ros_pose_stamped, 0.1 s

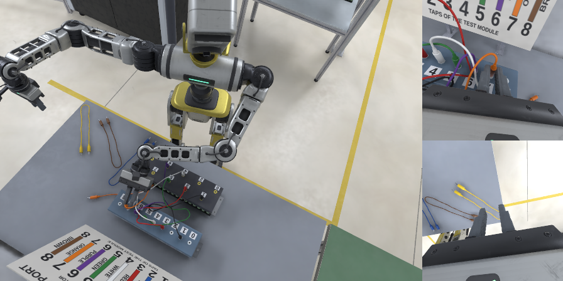R 272 -605 224, 0 0 -100, -28 -96 0, 26. L 557 -164 141, 87 -14 -48, -16 -99 0, 12. Base. Camera 717 92 1102, -46 0 -89, -19 98 9
right_pose: {position: {x: 0.2718, y: -0.6051, z: 0.2240}, orientation: {x: -0.990, y: 0.140, z: -0.001, w: 0.000}}
right_gripper: {position: 0.0257}
left_pose: {position: {x: 0.5572, y: -0.1635, z: 0.1412}, orientation: {x: 0.857, y: -0.070, z: 0.509, w: 0.041}}
left_gripper: {position: 0.0115}
base: {forward: 0.0000, left: 0.0000, turn_left: 0.000}

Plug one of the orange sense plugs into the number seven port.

right_pose: {position: {x: 0.2721, y: -0.6053, z: 0.2238}, orientation: {x: -0.990, y: 0.140, z: -0.001, w: 0.000}}
left_pose: {position: {x: 0.5573, y: -0.1635, z: 0.1386}, orientation: {x: 0.859, y: -0.070, z: 0.505, w: 0.040}}
left_gripper: {position: 0.0000}
base: {forward: 0.0000, left: -0.0001, turn_left: 0.000}
